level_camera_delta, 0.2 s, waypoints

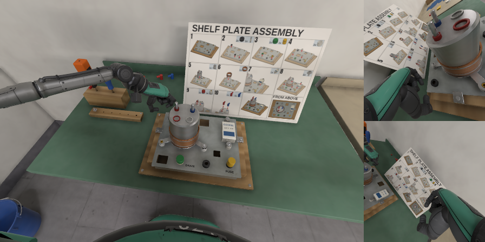R 384 146 272, -1 100 0, -21 0 98, 10, tips 18 29 107, 17 65 108, 6 44 74, -10 40 66, -22 39 59. L -84 465 430, 0 100 0, -92 1 -39, 16, tips 17 -25 107, 17 -68 107, 6 -43 74, -10 -40 66, -22 -39 59. Base. Head 8 48. Camera 558, -1 78 62, 100 1 0

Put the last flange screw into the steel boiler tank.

R500501500500500500501t500500500i500499500m500500500r500500500l501501499 L474502505500482500500t500500500i500500500m500500500r500500500l500500500 B500500500
